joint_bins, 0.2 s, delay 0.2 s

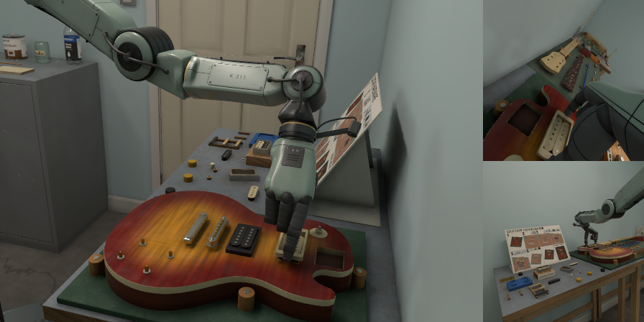R joints 53 55 37 -37 -87 82, 427 -654 87, -1 0 -100, -70 -71 1, 58, tips 20 3 149, 19 107 150, 8 54 77, -14 51 68. Torso joints 693. Base. Camera 8 -1155 498, 48 79 -39, 86 -50 5

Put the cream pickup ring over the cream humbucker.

128 128 125 128 130 129 96 128 128 128 128 128 128 128 128 128 128 128 128 128 128 128 128
